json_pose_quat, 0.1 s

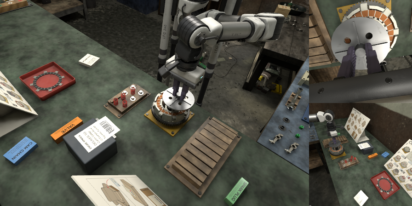R 704 87 130, 0 1 -100, -30 -95 -1, 19. Base. Camera 1192 152 610, -64 -20 -74, -36 93 7
{"arm": {"position": [0.704, 0.087, 0.130], "rotation": [0.003, -0.988, 0.152, -0.001], "gripper": 0.019}, "base": [0.000, 0.000, 0.000]}

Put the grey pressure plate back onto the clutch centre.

{"arm": {"position": [0.700, 0.068, 0.125], "rotation": [-0.001, -0.989, 0.151, -0.002], "gripper": 0.000}}
